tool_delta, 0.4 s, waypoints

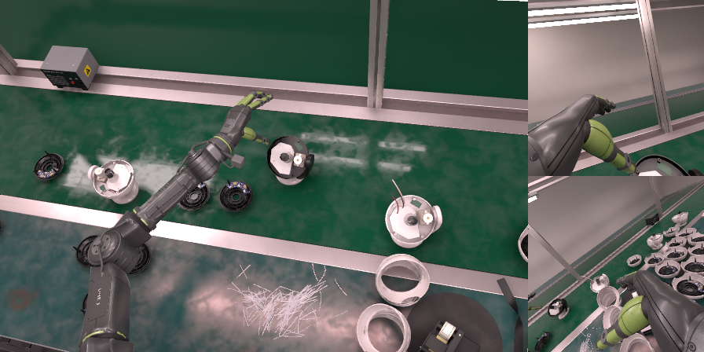R 103 992 125, -41 44 80, 90 4 44, 96, tips 15 -12 123, 21 106 124, 4 106 125, -13 107 122, -28 104 102. L -164 1071 776, 64 64 42, -12 63 -77, 96, tips 15 12 123, 21 -106 124, 4 -106 125, -13 -107 122, -28 -104 102. Camera 1266, -14 86 49, 99 16 0

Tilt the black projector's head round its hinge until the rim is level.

R500500500500500500500 L517496527497494518500
